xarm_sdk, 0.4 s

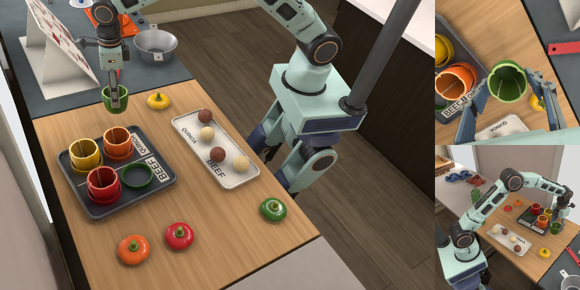R 633 -69 123, 1 0 -100, 1 -100 0, 73. Base. Camera 617 839 872, -25 -64 -73, -96 23 12
arm.set_servo_cartesian([633.1, -69.2, 123.4, -180.0, -0.5, 0.7])
arm.set_gripper_position(449)
base.move(0.0, 0.0, 0.0)

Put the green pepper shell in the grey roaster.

arm.set_servo_cartesian([618.0, 20.3, 166.1, -179.9, 0.0, -4.6])
arm.set_gripper_position(431)
base.move(-0.1, 0.1, 0.0)
